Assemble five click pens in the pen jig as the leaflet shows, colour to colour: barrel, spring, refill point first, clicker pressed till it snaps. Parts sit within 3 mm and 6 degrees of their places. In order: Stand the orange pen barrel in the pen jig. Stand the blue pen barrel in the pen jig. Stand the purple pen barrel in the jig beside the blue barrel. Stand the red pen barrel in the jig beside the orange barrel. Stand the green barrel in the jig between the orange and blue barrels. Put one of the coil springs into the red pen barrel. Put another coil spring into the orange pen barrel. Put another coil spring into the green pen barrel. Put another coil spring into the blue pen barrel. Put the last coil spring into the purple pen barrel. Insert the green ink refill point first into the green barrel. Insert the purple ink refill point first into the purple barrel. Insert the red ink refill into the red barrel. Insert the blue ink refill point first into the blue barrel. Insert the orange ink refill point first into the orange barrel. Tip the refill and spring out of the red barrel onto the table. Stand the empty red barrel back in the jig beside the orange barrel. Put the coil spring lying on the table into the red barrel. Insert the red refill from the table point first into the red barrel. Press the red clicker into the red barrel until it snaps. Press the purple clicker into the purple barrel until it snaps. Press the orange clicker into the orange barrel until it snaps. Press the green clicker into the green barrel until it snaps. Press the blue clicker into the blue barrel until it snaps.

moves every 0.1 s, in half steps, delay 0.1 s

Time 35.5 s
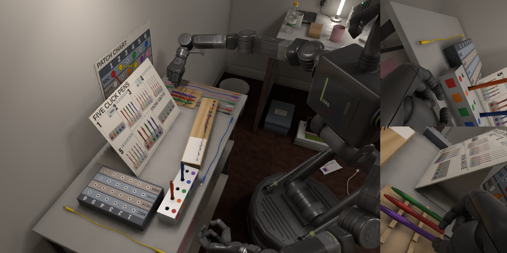C545 R484715545490596476463474411005t515533625i515561625m506543574r490540566l478539560e568664563 L514714359463502593586464535004t517467607i518439608m506457575r490460566l479461560e627701349

hold
R505496497
hold
R502496498
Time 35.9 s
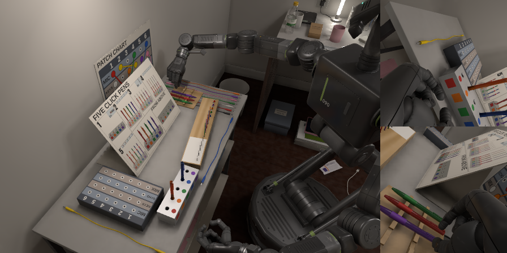C545 R484715545490596476463474411005t515533625i515561625m506543574r490540566l478539560e569664563 L514714359463502593587464535004t517467607i518439608m506457575r490460566l479461560e627701349

hold
R502498498
R501510496500498500500
R497520492
R497526490
R499524492502500500500
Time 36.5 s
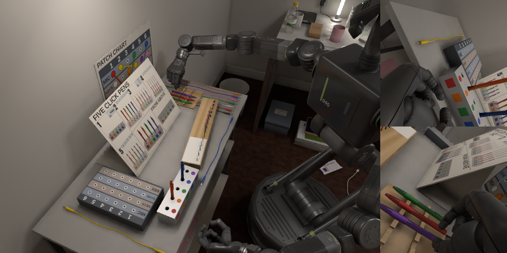C545 R484717544490596476463474411005t515533625i515561625m506543574r490540566l478539560e568665562 L514714359463502593587464535004t517467607i518439608m506457575r490460566l479461560e627701349

R501522494
R501518494
R501510496
hold
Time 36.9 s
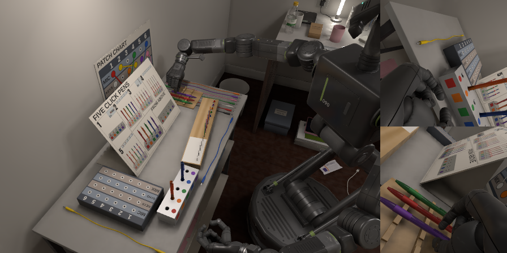C545 R483722543490597476463474411005t515533625i515561625m506543574r490540566l478539560e566667560 L514714359463502593587464535004t517467607i518439608m506457575r490460566l479461560e627701349

R502498498
hold
hold
hold
